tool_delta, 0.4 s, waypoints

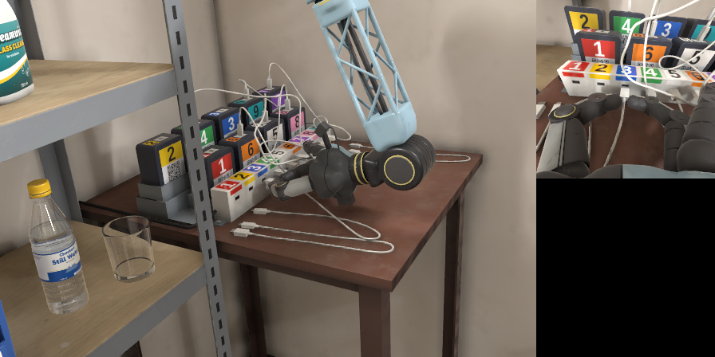R -16 440 1071, -82 26 51, 52 -3 85, 8, tips 0 -18 159, 30 124 157, 0 13 161, -30 125 157. Base. Camera 484, -3 37 93, 100 9 0

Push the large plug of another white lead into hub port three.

R502500507501501499492t500515490i500501499m500477484r500500500
